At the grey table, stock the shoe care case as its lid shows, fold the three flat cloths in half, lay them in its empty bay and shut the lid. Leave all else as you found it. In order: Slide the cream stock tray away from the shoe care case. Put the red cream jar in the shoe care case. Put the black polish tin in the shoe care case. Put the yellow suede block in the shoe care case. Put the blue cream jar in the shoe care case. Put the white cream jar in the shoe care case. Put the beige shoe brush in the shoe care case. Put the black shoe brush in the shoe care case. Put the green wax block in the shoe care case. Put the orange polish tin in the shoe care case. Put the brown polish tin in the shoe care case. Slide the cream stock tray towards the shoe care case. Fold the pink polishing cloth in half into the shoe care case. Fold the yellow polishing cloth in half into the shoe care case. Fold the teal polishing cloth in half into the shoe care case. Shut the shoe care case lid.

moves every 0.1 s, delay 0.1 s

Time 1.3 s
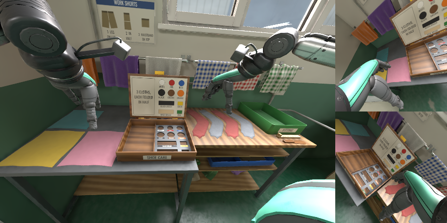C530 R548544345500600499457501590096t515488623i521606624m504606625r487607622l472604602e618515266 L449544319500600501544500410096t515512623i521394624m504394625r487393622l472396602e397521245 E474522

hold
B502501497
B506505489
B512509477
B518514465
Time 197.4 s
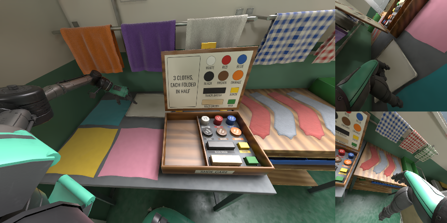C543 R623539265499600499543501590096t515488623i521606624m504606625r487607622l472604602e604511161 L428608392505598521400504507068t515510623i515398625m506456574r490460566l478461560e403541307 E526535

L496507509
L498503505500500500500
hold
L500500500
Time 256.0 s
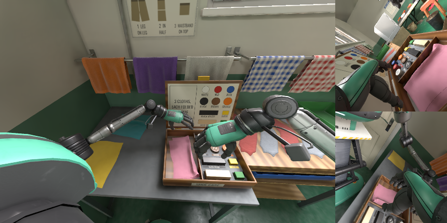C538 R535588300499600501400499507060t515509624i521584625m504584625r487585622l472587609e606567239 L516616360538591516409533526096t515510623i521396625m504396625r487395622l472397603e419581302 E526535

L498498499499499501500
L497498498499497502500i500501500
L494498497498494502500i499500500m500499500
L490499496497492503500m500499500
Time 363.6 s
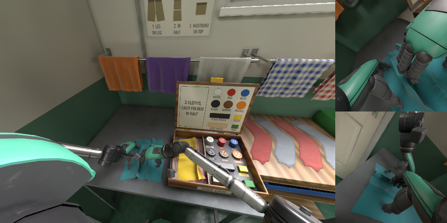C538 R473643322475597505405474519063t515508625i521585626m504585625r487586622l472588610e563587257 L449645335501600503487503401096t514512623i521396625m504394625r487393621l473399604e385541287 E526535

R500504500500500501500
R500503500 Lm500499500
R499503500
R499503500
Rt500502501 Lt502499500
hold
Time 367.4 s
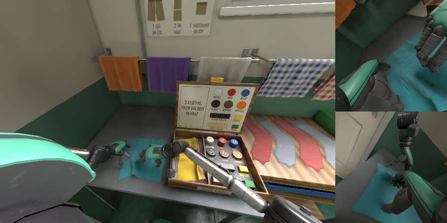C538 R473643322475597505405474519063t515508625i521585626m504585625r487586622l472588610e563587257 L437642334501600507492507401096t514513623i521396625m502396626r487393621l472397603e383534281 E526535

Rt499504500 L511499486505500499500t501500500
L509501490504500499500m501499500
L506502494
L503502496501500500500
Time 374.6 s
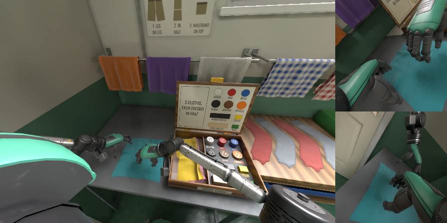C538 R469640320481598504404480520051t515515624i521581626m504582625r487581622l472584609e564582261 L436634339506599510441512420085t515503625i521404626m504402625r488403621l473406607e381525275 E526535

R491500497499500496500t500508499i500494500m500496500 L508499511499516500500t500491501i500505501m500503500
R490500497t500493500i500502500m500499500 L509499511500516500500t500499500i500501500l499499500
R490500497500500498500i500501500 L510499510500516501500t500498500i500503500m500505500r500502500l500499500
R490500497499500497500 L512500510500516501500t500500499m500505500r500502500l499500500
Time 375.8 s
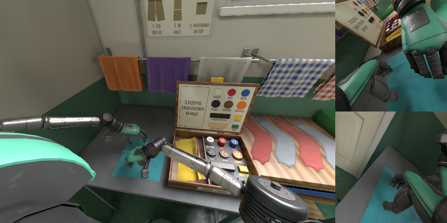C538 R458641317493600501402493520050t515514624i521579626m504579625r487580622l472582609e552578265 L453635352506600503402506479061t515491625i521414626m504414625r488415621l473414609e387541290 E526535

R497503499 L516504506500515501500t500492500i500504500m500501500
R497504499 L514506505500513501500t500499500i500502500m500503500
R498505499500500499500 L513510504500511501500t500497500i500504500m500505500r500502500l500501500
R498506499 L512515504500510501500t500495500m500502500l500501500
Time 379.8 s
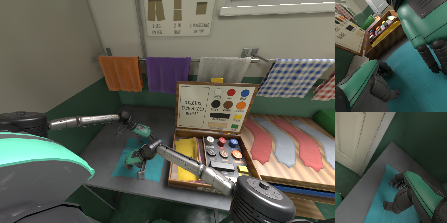C538 R456646317499600500402499520050t515515624i521579626m504579625r487580622l472582609e546578265 L462644357501600501401501512049t516485624i521421625m504420625r488420621l472418609e399556303 E526535

Lt500505500
L499505500
Lt500505500
Rt501497500
hold
Lt499505500
hold
R501505500
R501505500500500499500t502497501 L498504499499500501500t499505501
hold
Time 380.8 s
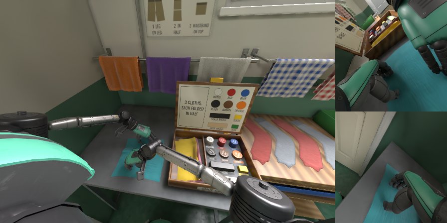C538 R456646317499600500402499520050t515514624i521579625m504579625r487580622l472582609e546578266 L463644357501600501401501512050t515486624i521421625m504421625r488420621l472418609e399556303 E526535

R501505501499500499500 L499505499500500501500
hold
R502505500
Rm500501501 L498505500t499503500i501499500
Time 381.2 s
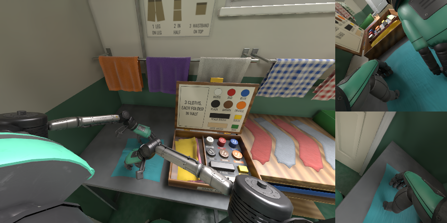C538 R456646317500600500402500520050t515514625i521579625m504579625r487580622l472582609e545578266 L463644357500600501401499511051t515487625i521421625m504421625r488420621l472418609e399556303 E526535

hold
hold
Rt501501500i500498500m500498500r500497500l500498500 Lt499499500i500502500m500502500r500503500l500503500
Rt501510499i500495500m500497500r500493500l500494500 Lt500494499i500503500r500506500l500506500
Rt501520497i500490499m500495499 L498504500t501484497i500508499m500504499l500506500
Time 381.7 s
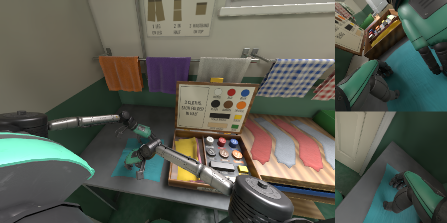C538 R456646317500600500402500520049t515515625i521579625m504579625r487579622l472581609e545578266 L463644357500600501401500511051t515486625i521421625m504421625r488421621l472419609e399556303 E526535

R502505500500500500500t502527494i500486498m500492499l500496500 Lt502474495i500514498m500507499r500504500
Rt502525493i500484497m500492498r500496500l500496500 Lt502476495i500515498m500509499r500503500l500503500
Rt501516495i500483497m500492499r500494500l500494500 L497505499t501484496i499516498m500508499r500505500l500504500
Rt500503499i500488498r500493500l500493500 Lt500490497i499515497m500508499r500507500l500507500
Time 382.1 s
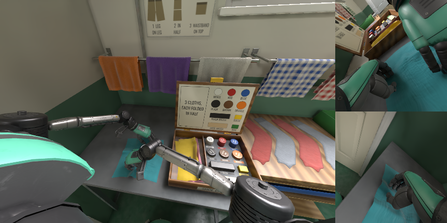C538 R456646316499600500402499520015t517541619i521570624m504571624r487572622l472574609e546578265 L463645356500600501401500512018t517462620i521429624m504428624r488427621l472425609e399556303 E526535

Rt498481506i500505502m500501502r500499500l500499500 Lt500493498i500514497m500507499r500507500l500507500
R502504501t499488505i500503501m500502501r500498500l500498500 Lt500500501i500510499m500505500r500506500l500506500
R502505501500500500500t500502501i500498500m500499500r500497500l500497500 L498504500t498516506i501494502m500497502r500501500l500501500
Rt502518494i500493498m500496499 L498504500499500500500t498519506i500491503m500498502r500498500l500498500
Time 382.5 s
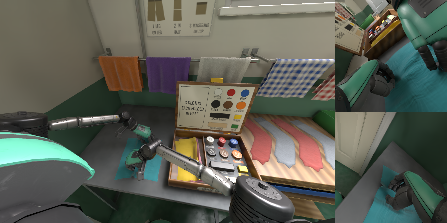C538 R456646317499600500402499520019t516533622i521565624m504568624r487568622l472570609e545578265 L463645356500600501401500512003t517456619i521441623m504434623r488435621l472433609e399556303 E526535

L498505500i500489503m500498502
Rt501509497i500494499m500497500r500498500l500498500 Lt499509502i500491503m500498502
Rt499496503i500498501m500500501l500498500 Lt499509502i500491502m500498502
Rt498491504i500500501r500498500 Lt499509502i501490502
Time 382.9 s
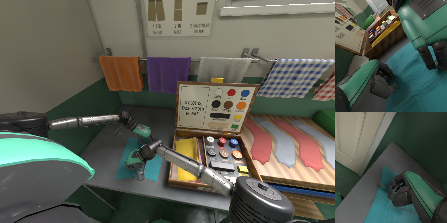C538 R456646317498600500402498520001t517547618i521562623m504564623r487564622l472566609e546578265 L463645357501600500401501512019t515469623i521436625m504433625r488432621l472430609e400556303 E526535

Rt499491504r500497500l500497500 Lt500509502
Lt500509502i501491502m500498502
Rt499486503i500506502m500503502r500505500l500505500 Lt499510502i501491502
Rt499485503r500507499 Li500491502
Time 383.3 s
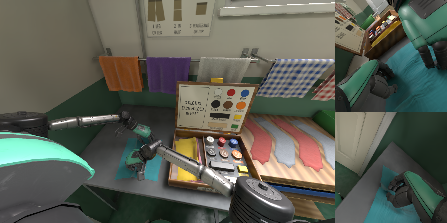C538 R456646317498600500402498520010t516539622i521563624m504565624r487562622l472563609e546578265 L463644357501600501401501512022t515471624i521434625m504434625r488432621l472430609e399556303 E526535

Rt499483503i500507502m500504502 Lt499510501
Rt499484502i500508502r500502500 Lt499510501i500492501m499497501
Rt499485502m500504501 Lt499510501m499496501
Rt499485502i500508501 Lt499510501
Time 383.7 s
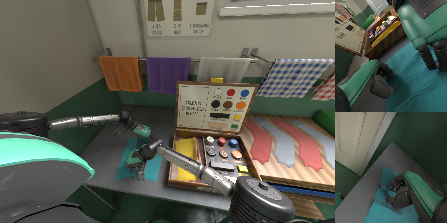C538 R456646317498600500402498520019t515531623i521564625m504566625r487569621l472570609e546578266 L463644357501600500401501512024t515472624i521433626m504434626r488432621l472430609e399556303 E526535

Rt500486502i500509501 Lt499511501
R502506501t500486502m500503501 Lm500496501
hold
Rt500486502i501505501 Lt500511502m500495501
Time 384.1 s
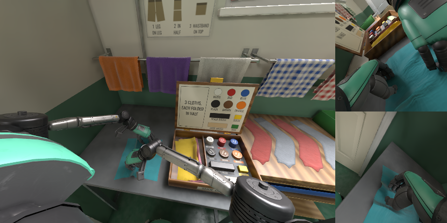C538 R456646317498600500402498520026t515528624i521569625m504568625r487568622l472570609e546578266 L463644357501600500401501512024t515472624i521433625m504434625r488432621l472430609e400556303 E526535

Lt500512502
Ri501503501
Ri501502500
Rt500487501i500501500 Lt499513502
R503506501500500500500 L499506500500500501500
R500500501i500499500 L500501501500500500500
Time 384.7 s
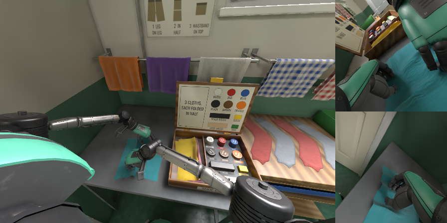C538 R456646317498600500402498520029t515526624i522571626m504568626r487568622l472570609e545578266 L463644357501600500401501512026t515472624i521432626m504432625r488432621l472430609e400556303 E526535

Lt499513501
R500501501i500497500m500499499 Li500497500m500501500
Rt500501500m500498499 Lt499506500i500505499m500503499
Rt500503500 Lt499504500i500507499
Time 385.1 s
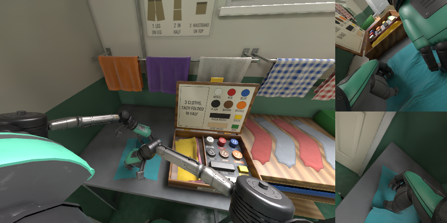C538 R456645317498600500402498520038t515517625i521570626m504569626r487568622l472570609e546578265 L463644356501600501401501512037t515480625i521425627m504429626r488432621l472430609e399556302 E526535

Rt500505500i500499500 Lt500492499i500508499m500503499r500504500l500504500
Rt500507500 Lt501479495i499510497m500504498
Rt500508500 Lt502471492i499512497m500506498
R500499500t500509500 L500500500t502479494i500508498m500504499
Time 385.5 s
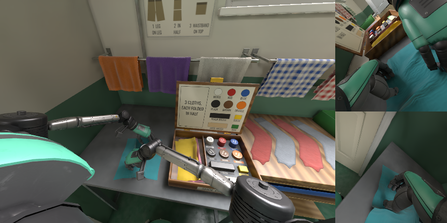C538 R456645317499600500402499520035t515518625i521568626m504568625r487568622l472570609e546578265 L463644357501600501401500512026t515475624i521435625m504433625r488435621l472433609e399556303 E526535

R499496500t500509499i500501500m500501500r500501500l501502500 L500497500t500499500i500500501m500500501r500499500l500498500
R499492500t500503499i500503500m500503500r500504500l501504500 L500494500t499520505i501487502m500491502r500492500l500492500
R499489500t500501499i500501500m500501500r500501500l501500500 L500492500t498523505i500486502r500491500
R502489499500500501500t500495500i500504500m500504500r500504500l500504500 L502492500500500501500t499516503i500491501m500494501r500494500
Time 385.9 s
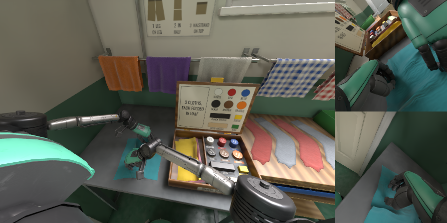C538 R456644316499600500402499520027t515527625i521569626m504569625r487569622l473571609e547578265 L463643356501600500401501512010t516462621i521438624m504435625r488434621l472432609e399555302 E526535

R504491499500500503500t500491500i500507500m500507500r500506500l500507500 L505493501500500502500t500512501i500492500m500493500r500493500l500493500
R511494498501501505500 L510494501500501503500
R518496497501501506500 L515495500500501504500t500505500
R523497496501502507500 L516497500500501504500
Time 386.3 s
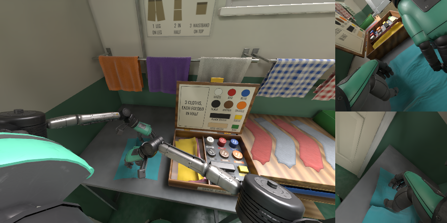C538 R458640316495600501402495520041t515519625i521575626m504575625r487575622l473578609e552578265 L465640357498600500401498512040t515481624i521425625m504425625r488425621l472422610e400554303 E526535

R523498495501502507500 L514499500
R520500496502501506500 L511501500500500502500
R516502497501500504500 L509502500
R512505498500500503500 L508504500500500501500
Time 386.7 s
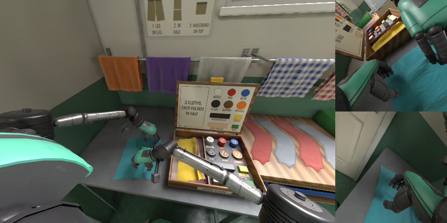C538 R466639315485599504404485522045t515517624i521576626m504577625r487577622l473579609e564582261 L470640357494600500401494513044t515483624i521424625m504423625r488423621l472421609e402555305 E526535

R510507498500501503500 L507505501501500502500
R508508499501501503500 L506506500
R505507499e505502497 L504505500500500501500
R503505499500500501500 L501503500
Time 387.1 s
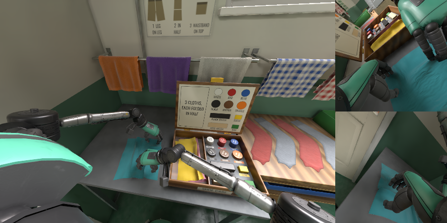C538 R471642314481598505405480523045t515517624i521577626m504577625r487577622l473579609e568584257 L474642357492600501401492513044t515483624i521424625m504423625r488423621l472421609e405557307 E526535

hold
hold
hold
L500501500
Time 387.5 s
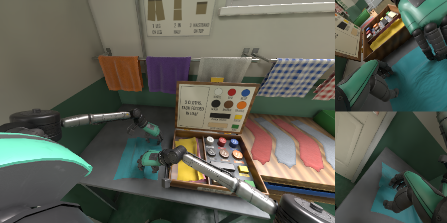C538 R472643314480598505405479523045t515517624i521577626m504577625r487577622l473579609e569584257 L474643357491600501401491513044t515483624i521424625m504423625r488423621l472421609e405557307 E526535

R499501500 L500502500
R499503500 L500502499
R499503500 L500502499
R500503500 L500503500
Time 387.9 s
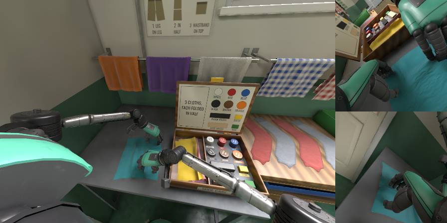C538 R471644314480598505405479523045t515517624i521577626m504577625r487577622l473579609e569585257 L474643357491600501401491513044t515483624i521424625m504423625r488423621l472421609e405558307 E526535

R500502500 L500503500
R500503500 L499503500
hold
Li500499501
L499503500
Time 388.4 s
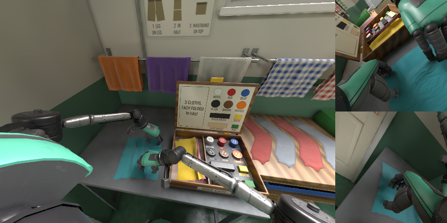C538 R471644314480598505405479523045t515517624i521577626m504577625r487577622l473579609e568585257 L474644357492600501401492513043t515483624i521425625m504424625r488423621l472421609e405558307 E526535

Rt500501500
hold
Li500498500
Li500497500
hold
L500503500
R502502499 L502503500m500499501
R504503499 L505503500i500497501
R505503499 L508503500m500498501
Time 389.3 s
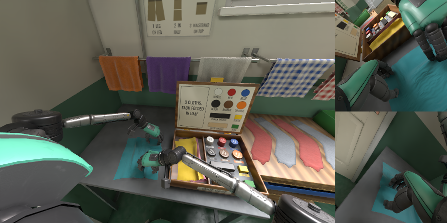C538 R472644314480598505405480523043t515518624i521577626m504577625r487577622l473579609e569585257 L474644357492600501401492513042t515483624i521426625m504425625r488423621l472421609e406558307 E526535

R507503498 L510503499i500494501m500496501
R508503498t501497501 L511503499i500492501m500495501
R508503499t501495501 L512503499i500490501m500494501
R508504499t501492501 L512503499i500489501
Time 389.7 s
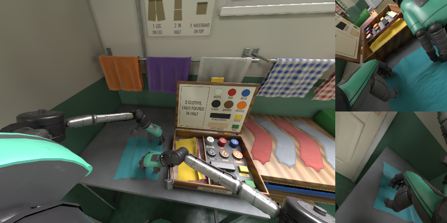C538 R474644313480598505405479523038t515524624i521577626m504577625r487577622l473579609e571585256 L478644357492600501401492513040t515483624i521429625m504426625r488423621l472421609e407559308 E526535

R508504498t501490501 L511503499i500488501m500494502
R509504498t500488501 L511503499i500488501m500494502
R509504498t500486501 L512503499i500488501m500494502
R510505498t500485501 L512503499i500488500
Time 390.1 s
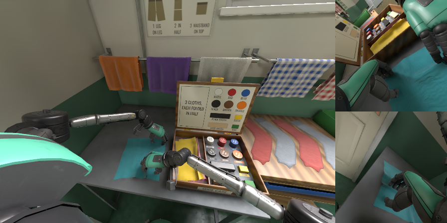C538 R476645313479598505405479523037t515525623i521577626m504577625r487577622l473579609e573585255 L482644357492600501401492513043t515483624i521425625m504425625r488423621l472421609e409560309 E526535

R509505499t501484501 L510503499i500489500m500494501
R508505499t501482501 L508503499m500494501
R507505499t500481501 L506503499
Rt500480501 Li500494501m500494501
